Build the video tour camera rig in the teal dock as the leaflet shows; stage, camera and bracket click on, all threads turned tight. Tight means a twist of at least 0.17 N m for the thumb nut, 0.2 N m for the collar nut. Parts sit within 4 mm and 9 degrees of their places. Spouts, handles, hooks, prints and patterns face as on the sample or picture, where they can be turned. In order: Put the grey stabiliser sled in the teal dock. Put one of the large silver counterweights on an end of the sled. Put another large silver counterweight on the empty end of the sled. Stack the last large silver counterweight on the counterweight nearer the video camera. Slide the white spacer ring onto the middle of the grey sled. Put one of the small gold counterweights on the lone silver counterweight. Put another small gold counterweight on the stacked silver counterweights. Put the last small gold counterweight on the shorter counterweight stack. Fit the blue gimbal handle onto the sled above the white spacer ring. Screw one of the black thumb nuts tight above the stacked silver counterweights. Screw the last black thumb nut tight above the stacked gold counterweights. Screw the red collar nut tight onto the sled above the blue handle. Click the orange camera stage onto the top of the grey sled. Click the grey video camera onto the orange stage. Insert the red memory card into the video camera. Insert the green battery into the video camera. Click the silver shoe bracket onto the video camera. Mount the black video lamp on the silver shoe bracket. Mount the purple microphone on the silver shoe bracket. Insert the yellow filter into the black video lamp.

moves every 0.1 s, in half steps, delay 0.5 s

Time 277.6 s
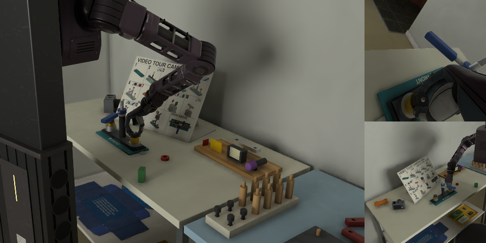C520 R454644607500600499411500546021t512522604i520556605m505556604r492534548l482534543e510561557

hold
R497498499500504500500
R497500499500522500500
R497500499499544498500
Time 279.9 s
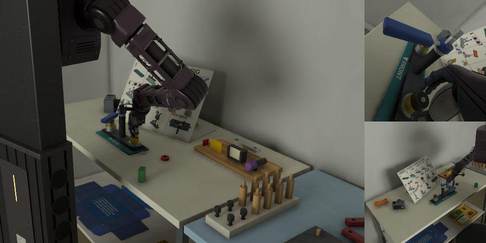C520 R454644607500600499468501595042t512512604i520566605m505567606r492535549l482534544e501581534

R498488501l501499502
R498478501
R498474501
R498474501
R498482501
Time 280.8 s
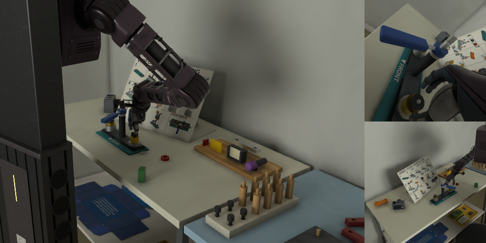C520 R454639607499600499468501595044t513511604i520567605m505568605r492534555l482532550e502580534

Rt500495501i498507501m499490496
Rt500487501i496514501m499475482
Rt500482500i495518499m500471466
Rt500483498i494514497m501480464
Rm501492478
Rm500500490
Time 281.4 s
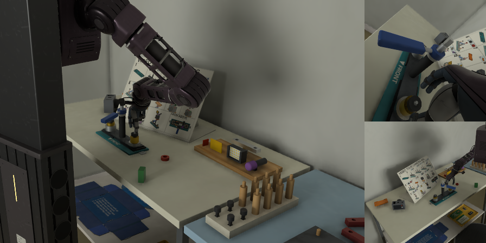C520 R454638607500600499468501595044t513511604i520568605m505568605r492534555l482532550e503579534

Rm500500496
Rm500500497
R498498501t500501500
R500482500499502505500i500499501
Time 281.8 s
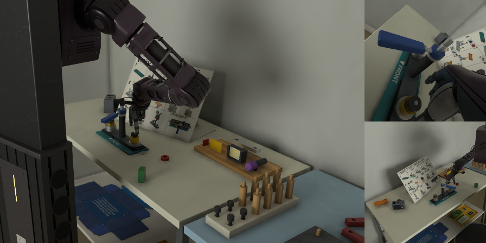C520 R454638607500600499468501595056t512494605i515586605m505538574r492534555l482532550e503579534

R503464501497502511500t500503501i500497501
R508462502493502520500
R510470505490502530500t500505501i500495501
R513484506488504535500
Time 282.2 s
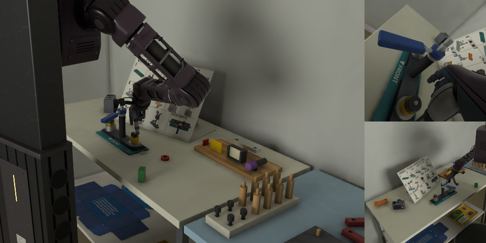C520 R454638607500600499468501595061t512489603i513589604m505537563r492534555l482532550e503579534

R513492506488504538500t500505500i500496500
R514500503488504538500t500504501i500493501m500500499
R515502505488504538500t500503500i500496500
R512506504488504538500t500504501i500496501
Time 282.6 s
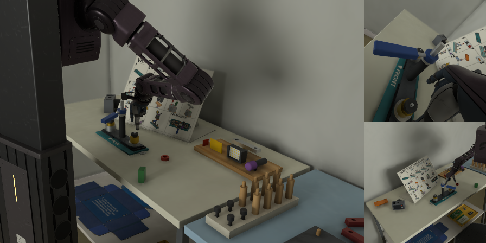C520 R454633607492600497469500595058t513491604i513586605m505537563r492534555l482532550e505576534

R513510506489506537500t500509501i500491501m500500498r500500498l500501499e504490511
R512512504489506537500t500503500i500497500m500500501r499500500l500500501
R512512504489504537500i500498499m500500501r500500501l500500501
R509512504489504537500t500499499i500500499r500500501l500500501
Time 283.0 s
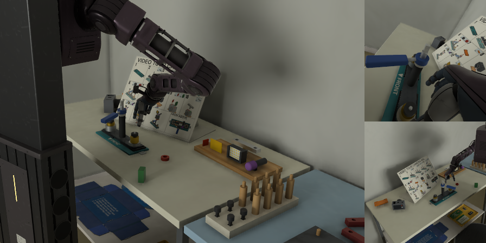C520 R456630607468594490471500596049t513497605i513581605m505537563r492534555l482532550e510570535

R511512503490504538500t500500499i500497500
R511514503490504538500t500502499
R511514503490504538500t500503500i500495500
R509516504492504537500t500505500
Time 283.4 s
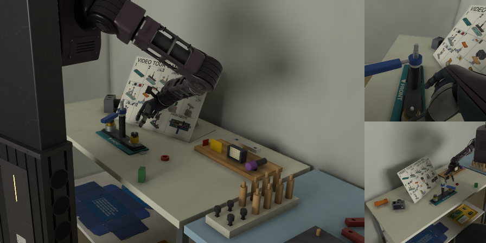C520 R459632608445582485474501597038t513504606i513573606m505537561r492534554l482533549e511568537

R509516504491504536500t500505500i500496500
R507520503493504535500i500497500
R505520501492504530500t500504500
R503516501495502519500t500505500
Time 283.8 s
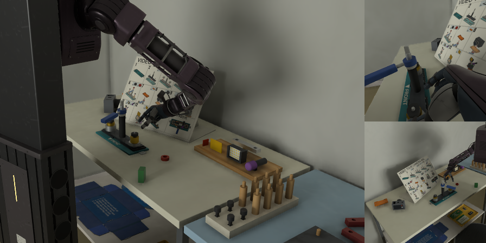C520 R461634609426564482477501597038t513503604i513571606m505537563r492534556l482533550e506576537

Rt500505500i500494500m500500499
Rt500502500i500499500m500500499
Ri500501500m501500500
Rm500500501
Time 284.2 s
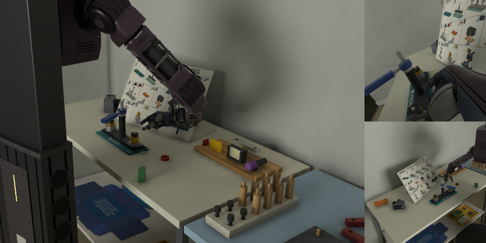C520 R463637609412543481479500598031t513509604i513567605m505537563r492534556l482533550e498583541

R495502499
R485510498
R475518497
R469520495
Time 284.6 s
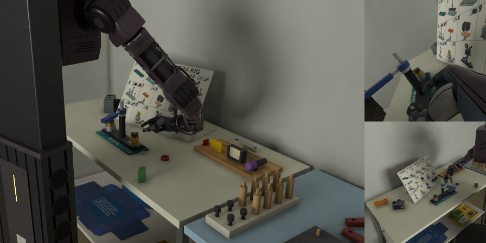C520 R463638609408534481480500598024t513513604i513563605m505537562r492534556l482533550e495585545

R471520494
R473520493
R476516496t500505500i500495500
R485508498
Rt500505500i500495500
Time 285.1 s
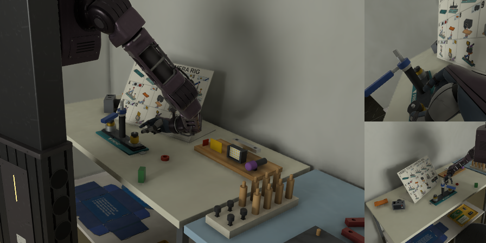C520 R461640609408534481480500598026t513513604i513566605m505537563r492534556l482533550e494586545

Rt500504500i500495500
Rt500504500i500495500
Rt500504500i500495500
Rt500504500i500494500
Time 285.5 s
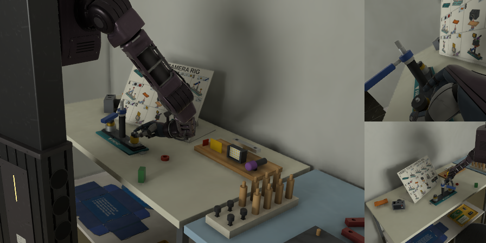C520 R456644608408534481480500598025t513513604i513565605m505537563r492534556l482533550e491588545

Rt500504499i500495499
Rt501518495i502482494m500500498r500500498l500500498
Rt503530488i505471486m500500497
R499500498500510500500t504535484i507467482r500500497l501500498
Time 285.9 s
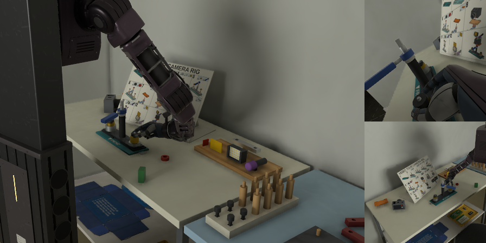C520 R455644608408534481480500598016t513519605i513558606m505537563r492534556l482533550e491588544

R498500497500528500500m500500497l501501498
R499500494500544500500t504535483i506467482m500500497r500500498
R499500494500550500500r500500498l500500498
R499500494500552500500m500500497r500500498l500500498
R497500495500552500500e464520412
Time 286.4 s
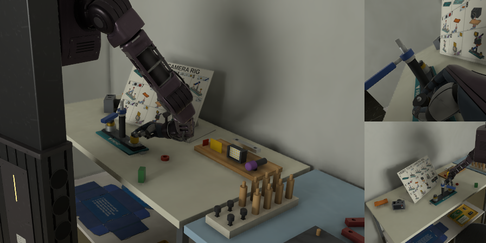C520 R455644608408535481480500598012t513522604i513555605m505537561r492534554l482533549e491588544

R497500495500544500500m500500497r500500498l500500498
R498500497500526500500
R498500501
Ri506466482m500501498r500501498l500501499
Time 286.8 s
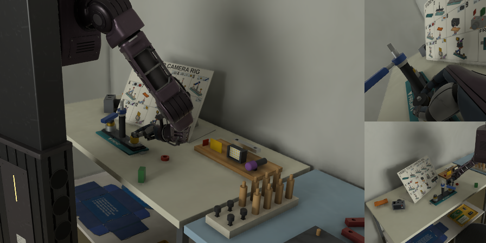C520 R455644607406534508508500600011t513522604i513555605m505537557r492534552l482534546e490590531

hold
hold
R498500501502512499500
R497500499502522499500
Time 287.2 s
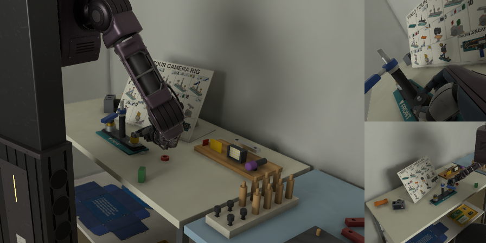C520 R455644607411535530532501595011t512523604i513555605m505537554r492534549l482533544e485593518

R496500498500530500500e452514459
R496500498500530500500
R496500498500522500500t506534485r500501499l500501499
hold
hold
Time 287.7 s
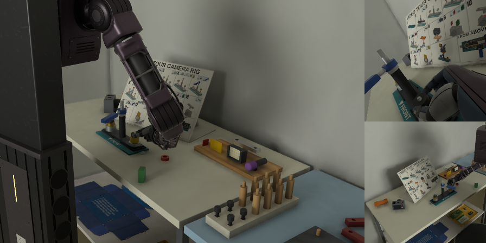C520 R455644607412535532534500594012t512523604i513555605m505538553r492534548l482534543e484593517

hold
hold
hold
R499502505
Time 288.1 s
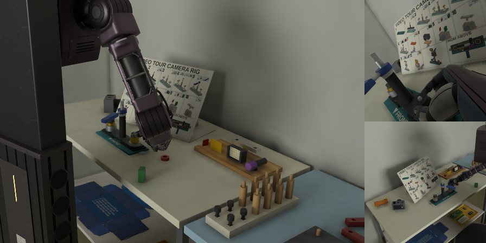C520 R455644607419535547550500587011t511523604i513556606m505538553r492535548l482535543e476595510

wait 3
R497500502500514500500
R497500502500526500500
R496500500500532500500
R496500500500530500500t507534484i507465481r499501500
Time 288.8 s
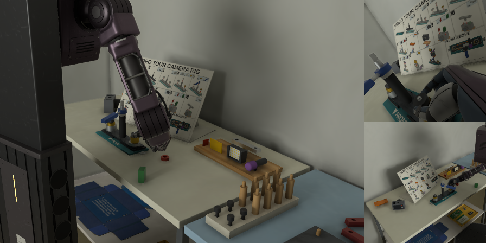C520 R455644607419534547550500586012t512523604i513556606m505538553r492535547l482535543e475595510

R496502500500520500500
hold
hold
R498500504
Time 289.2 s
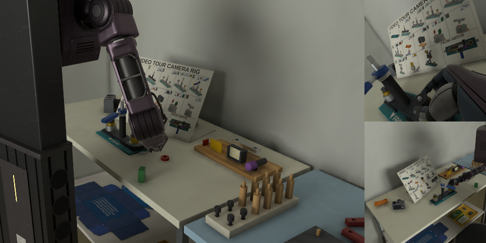C520 R455644607424534555559500581012t512523604i513556606m505538553r492535547l482535543e472596508

hold
Rt504518494i503481493
Rt501500500i500499500
Rt500498500i500502500
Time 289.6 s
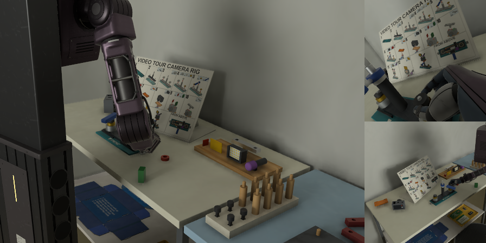C520 R455644607430534563567500574011t512523604i513556606m505538553r491536547l481535543e464598505

Rt500496500i500504500
Rt500492500i500508499m500499502r500500501l500500501
Rt501492500m500499506r500500503l501498503
Rt501495501i500504500m500498506r501497504l501498505
Rt501499500m500499506r500499503l500499503
Rt500501500i500499500m500500504r500499505l501498503
Rm500501503r500500504l501499502
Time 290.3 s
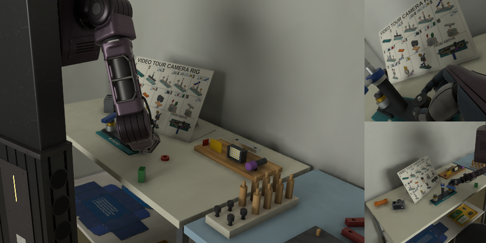C520 R455644607430534563567500574016t512520604i513558606m505538553r491536547l481535543e464598505

Rm500501502l501499502
hold
R498498501r500500501l500500501
hold
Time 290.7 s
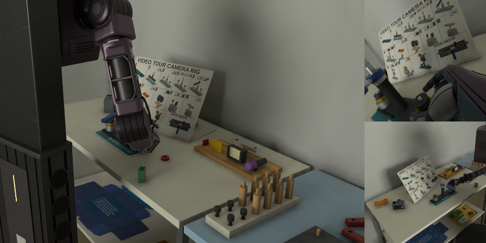C520 R455644607431534563568500574025t513513604i513565605m505536559r492534551l482534547e463598505

hold
hold
R513490490t500499500i500502500
R525478480t500497500i500504500
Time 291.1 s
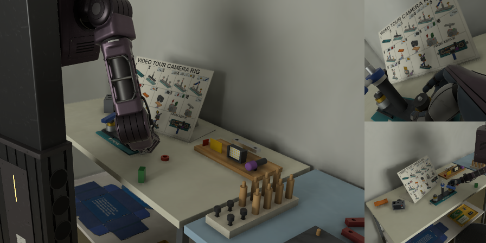C520 R455644607431534563568500574024t513514604i513564605m505537562r492534555l482532549e463598505

R532470472
R528472474
R519480484
hold
hold
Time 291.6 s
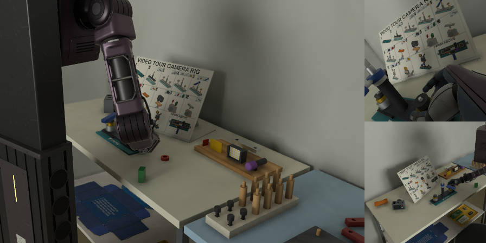C520 R456644606431534563568500574024t513514604i513564605m505537562r492534555l482532550e464597504

hold
hold
Rt500499501i500501501m500500501
Rt500495501i501507501m499501510
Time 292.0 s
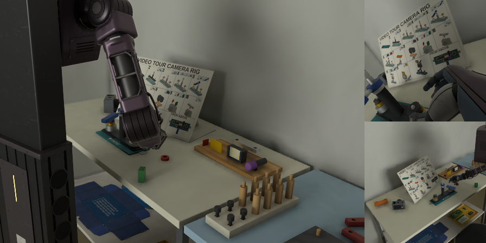C520 R461638601431535563568500574028t512511604i513567605m505537562r492534555l482532550e469593499

Rt500487501i504514501m499512529
Rt500482499i505518499m499537540
Rt500483498i505514498m501549532
Ri504508498m501536515
Rm501523502
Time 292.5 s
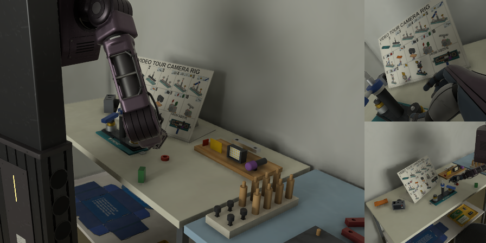C520 R461638601431534563568500574030t512511604i513569606m505537563r492534555l482532550e469593498

hold
hold
R503480501497498495500t500501500i500499500
R506460499492494491500
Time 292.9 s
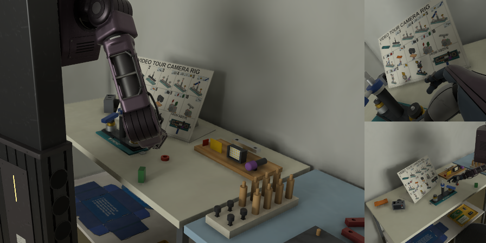C520 R461638601431534563568500574077t512492604i518587605m505575606r492534555l482532550e469593498

R513456495487490482500t500502501i500498501m500498500
R518470491481484476500t500504501i500497501m500495500
R521484488479482473500m500496500
R524494486478482471500t500504501i500495501m500496500
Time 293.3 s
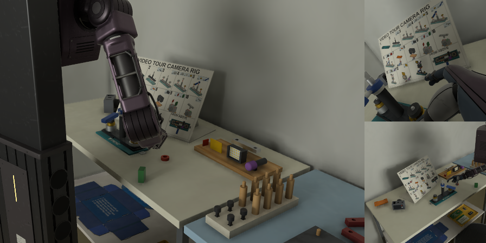C520 R461638601431534563568500574081t512489603i520589604m505589606r492534555l482532550e469593498

R522502487480482470500t500506501i500498500m500499500
R522506487480482470500t500515502i500494501m500495500r500500498l500501499
R520510486480482467500t500505501i500499500m500498500r500499500l500501500
R520512486480482467500t501514501i500493501m500492500r500500498l500501499e551444551
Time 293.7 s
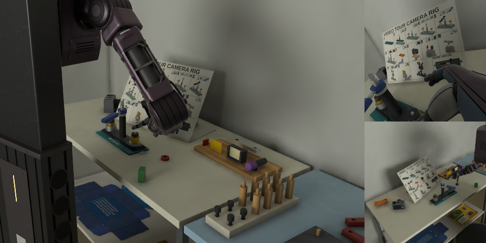C520 R464631599431549554561500579081t512492604i520586605m505586605r492534555l482532550e487584498

R520514486482480466500t500496499i500498499m500497500r500500501l500500501e543450551
R520512486485480467500t500497498m500496499e534454549
R518514487485480467500t500495498i500500499m500499500e529458548
R518514487485482467500t500502500i500499500m500496500e523464547
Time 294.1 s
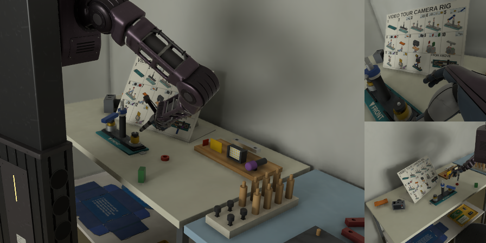C520 R469632596438569538552500585067t512502606i520581606m505582605r492534554l482533549e506569507

R518516487487482466500t501518499i500490500m500489499r500500498l500500498e518472541
R517516485488482465500t500505500i500498500m500498500r500500501l501500500
R517518485488482465500t500515498i500492500m500494499r500500499l500500499
R517522485490482464500t499493500i500501500m500502501r500500501l500500501e506490534
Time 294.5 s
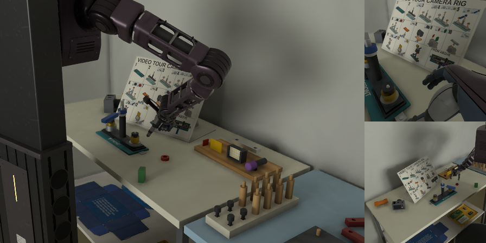C520 R474635593452585522541499591063t513503605i520578605m505577605r492534555l482533550e514560516

R517526485493480465500t499494500i500499500l500500501
R517530485493482465500t500493501i500500499m500500501
R513538487494486471500t500499500i500498500m500498500
R508542490497490479500
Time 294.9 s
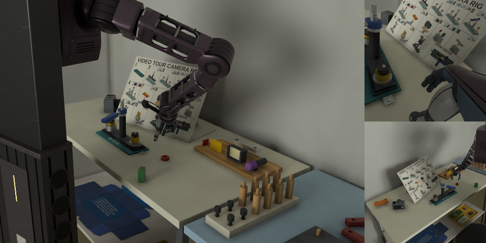C520 R478639589470595510529499596047t513512605i520573605m505571605r492534555l482533549e518554524

R504530495497494488500
hold
hold
hold
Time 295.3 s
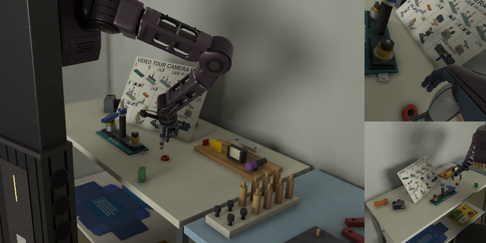C520 R483645586493600502517499599051t512508605i520571605m505571606r492534555l482533550e518554530

hold
hold
hold
R497498499
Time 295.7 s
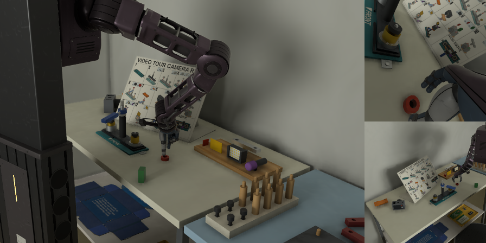C520 R484650585500600500513500599048t513509605i520570606m505569605r492534555l482533550e517557533

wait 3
R500518500
R501534502t500504500i500496500m500496500
R498538501i500498500m500497500
R497530502i500496500m500497500
R497518499t500505499m500497499
Rt500500499i500499500m500499500
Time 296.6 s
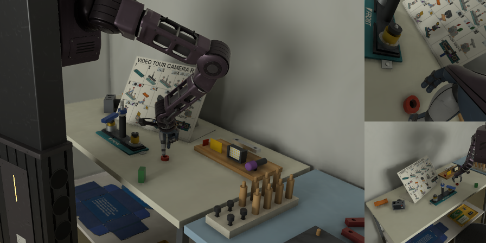C520 R484649585500600500513500599048t513509605i520570606m505569605r492534555l482533550e517557533

Rt500499500
Rt500503501i500495500m500496501
Rm500495500
Rt500505500i500494500m500495500
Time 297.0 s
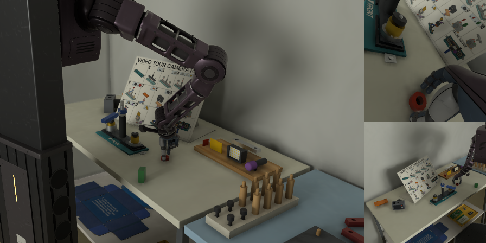C520 R484656585500600500514500599042t513513605i520567606m505566605r492534555l482533550e515561534

Rt500505500i500494500m500494500
Rt500505500i500494500m500495500
Rt500505500i500494500m500494500
Rt500502499i500498499m500499499
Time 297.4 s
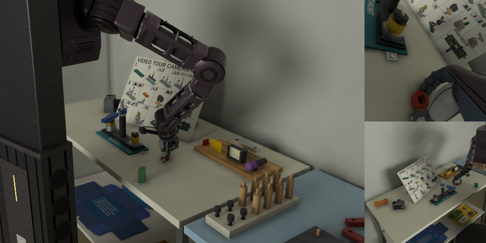C520 R484657585500600500514500599036t513515605i520563606m505563606r492534555l482533550e515562534

Rt501508498i499496499m500497499l500500499
Rt501515496i499494498m500495497r500500498l500500498
Rt501518496i499492498m500493498l501500498
Rt501516496i499491498m500493497r500500497l501500498
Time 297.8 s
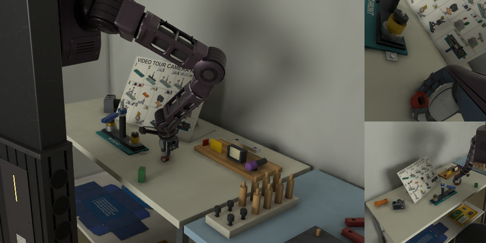C520 R484657585500600500514500599027t513518605i520558606m505557606r492534555l482533550e515562534

Rl501500498
Rm500492497r500500498
Rr500500498l500500498
hold
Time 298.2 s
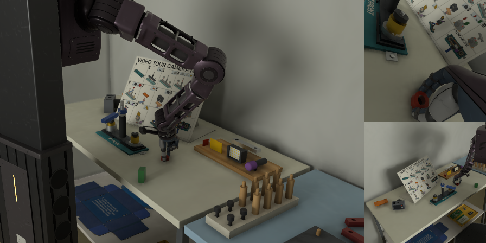C520 R484657585500600500514500599025t513520604i520557606m505557605r492534554l482533549e515562534

Rm500493498r500500498l500500498
R498492501500496500500
R498480501500492500500r500500498l500501498
R497470502500484500500
R497470502500472500500
R497474502500462500500t502515496r500501499l500501499
